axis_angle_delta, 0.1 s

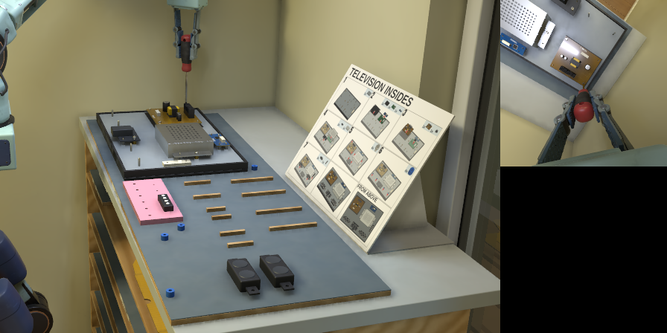R 576 345 209, 0 0 -100, -73 69 0, 30. Base. Camera 60 -1646 644, 32 88 -35, 95 -32 4

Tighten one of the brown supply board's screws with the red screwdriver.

position: -0.1 0.0 -0.2; rotation: -0.02 0.01 -1.00 5.8; gripper: 1.6
base: 0.0 0.0 0.0
